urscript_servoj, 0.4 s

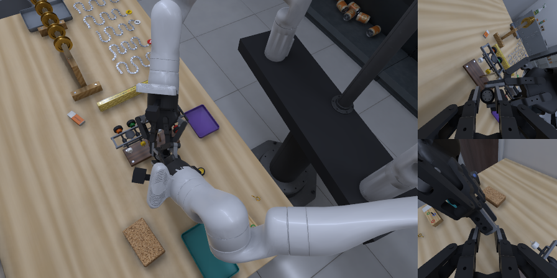R joints 5 43 -19 82 -46 30 76, 681 29 167, 34 67 -66, 85 -52 -9, 25. L joints -19 57 -48 69 -15 48 25, 696 63 175, 15 -78 -60, -44 -60 67, 25. Camera 744 364 828, -25 -41 -88, -91 40 7
servoj([0.0946, 0.7462, -0.3353, 1.4251, -0.8014, 0.5175, 1.3183]) # right
rq_move(181) # right
servoj([-0.3302, 0.9921, -0.8398, 1.2018, -0.2678, 0.8327, 0.4408]) # left
rq_move(181) # left

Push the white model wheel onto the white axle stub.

servoj([0.0941, 0.7466, -0.3362, 1.4252, -0.8019, 0.5176, 1.3190]) # right
rq_move(255) # right
rq_move(144) # left
